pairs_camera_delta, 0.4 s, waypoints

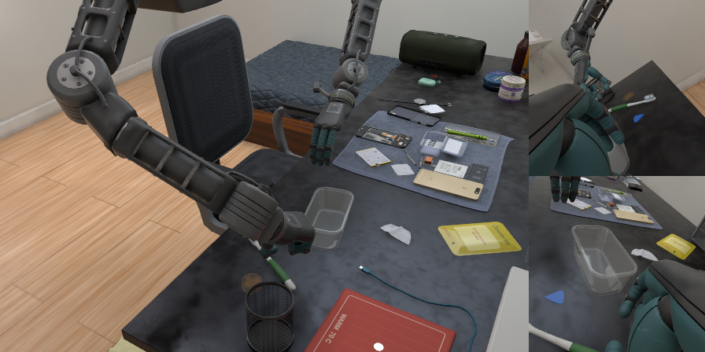R 38 144 976, -11 66 74, 88 -28 39, 16, tips 17 25 106, 17 69 108, 6 43 74, -10 40 66. L 135 -45 1210, -12 96 24, 40 -18 90, 35, tips 15 -21 124, 21 -72 125, 4 -72 125, -12 -73 122. Base. Camera 1467, -2 -84 -54

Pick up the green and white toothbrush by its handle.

R: position x=+0 y=+0 z=+0 rotation rx=+0.0 ry=+0.0 rz=-0.1 grip=+1 thumb thumb_x=+0 thumb_y=+0 thumb_z=+0 index index_x=+0 index_y=+0 index_z=-1 middle middle_x=+0 middle_y=+0 middle_z=+0 ring ring_x=+0 ring_y=-1 ring_z=+0 | L: position x=+31 y=+49 z=-79 rotation rx=-0.6 ry=+0.6 rz=+0.6 grip=+1 thumb thumb_x=+0 thumb_y=+0 thumb_z=+0 index index_x=+0 index_y=+0 index_z=+1 middle middle_x=+0 middle_y=+0 middle_z=+0 ring ring_x=+0 ring_y=+0 ring_z=+0 | base forward=+0 left=+0 turn_left=+0.0
